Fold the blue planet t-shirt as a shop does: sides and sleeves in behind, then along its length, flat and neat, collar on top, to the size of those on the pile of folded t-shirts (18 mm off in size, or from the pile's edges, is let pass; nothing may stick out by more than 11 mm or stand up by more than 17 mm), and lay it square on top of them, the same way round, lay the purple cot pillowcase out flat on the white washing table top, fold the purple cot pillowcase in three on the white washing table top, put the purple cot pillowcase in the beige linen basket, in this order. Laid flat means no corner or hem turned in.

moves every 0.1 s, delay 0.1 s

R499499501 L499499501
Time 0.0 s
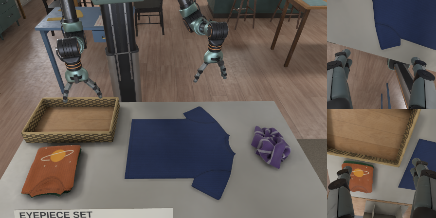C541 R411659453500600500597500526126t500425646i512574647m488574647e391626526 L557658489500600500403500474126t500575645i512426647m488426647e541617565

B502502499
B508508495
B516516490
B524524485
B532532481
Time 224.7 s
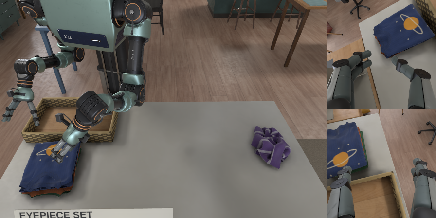C541 R345679436489577437401500517126t500424646i512575647m488575647e376654546 L417660378445583492532530590043t500530645i512470647m488471647e468650448

Rm500499500 B449528546
R503497503t500501500 B452526544
Rt500501499 B461522537
B473515527
B488507513
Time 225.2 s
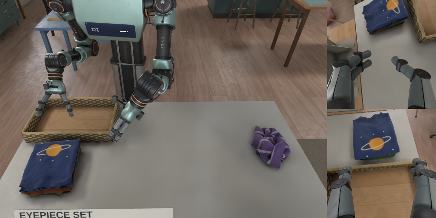C541 R378677447498576436400499503126t500425646i512574647m488574647e391654558 L458658400445582483518531593043t500530645i512470647m488471647e496650475

B498504508
B502508512
B503515523
B502523534
B502531545
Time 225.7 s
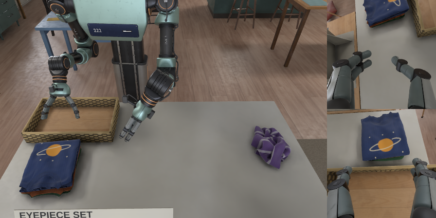C541 R384678443501577436400500498126t500425645i512574647m488574647e395654557 L466659399447583481514530594043t500530645i512470647m488471647e504650480

B501537554
B501541561
B501545568
B502549573
B502552579
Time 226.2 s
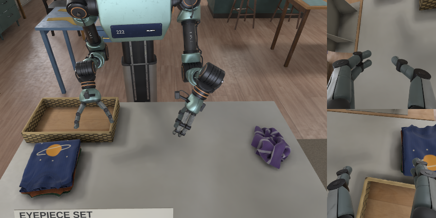C541 R429678431515577438403500476126t500425645i512574647m488574647e411654545 L519659406452582470493531595043t500530645i512470647m488471647e534650491

L501499502 B501555584
B501557586
B501557586
B501556585
B501556584
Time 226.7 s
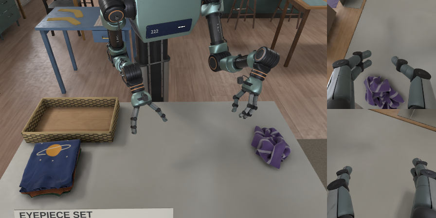C541 R491678429533577445414499448126t500425645i512574647m488574647e439653534 L584659432463582457465531589043t500530645i512470647m488471647e572650517

B501553579
B501551577
B501547571
B502542564
B502537556
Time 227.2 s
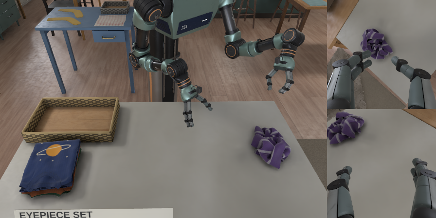C541 R545678444546577456431499427126t500425645i512574647m488574647e468653531 L634659472476582449443531576043t500530645i512470647m488471647e601650552

B502531548
B501525538
B501518527
B501512518
hold
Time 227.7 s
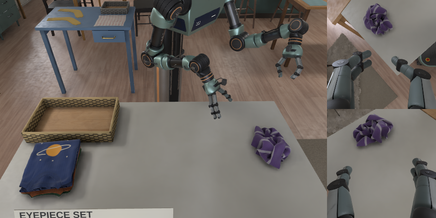C541 R571677458552577463442499418126t500425645i512574647m488574647e484654532 L655659498483582446433531567043t500530645i512470647m488471647e612650574

hold
hold
hold
hold
hold
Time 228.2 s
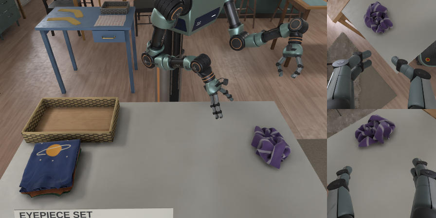C541 R572678458553577463443500418126t500425645i512574647m488574647e486654532 L655659498484582446432531567043t500530645i512470647m488471647e613650576

B500500499
B502500492
B505500479
B508500463
B511499449
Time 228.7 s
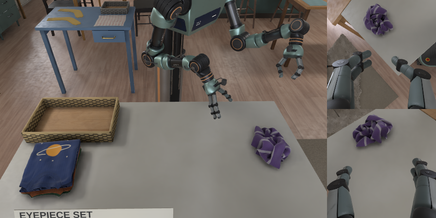C541 R569677456551577461440499420126t500425645i512574647m488574647e486654533 L654659494482582446435531569043t500530645i512470647m488471647e614650573

B513499438
B516498429
B516499424
B517498422
B515499427
